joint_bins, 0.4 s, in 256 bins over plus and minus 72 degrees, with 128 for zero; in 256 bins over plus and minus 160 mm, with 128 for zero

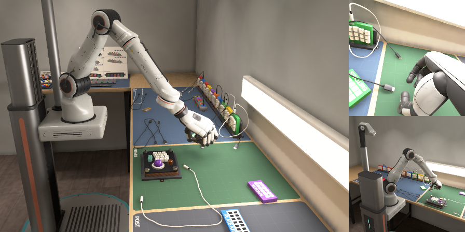R joints 32 30 111 -93 -23 108, 643 -230 40, 11 27 -96, 92 -38 0, 13, tips 24 42 155, 24 91 157, 9 62 105, -14 57 93, -31 56 84. Torso joints 498. Base. Camera 354 -1505 659, 12 93 -35, 99 -12 1

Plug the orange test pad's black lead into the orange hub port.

121 131 128 131 128 119 24 128 128 128 128 128 128 128 128 128 128 128 128 128 128 128 128 128 128 128
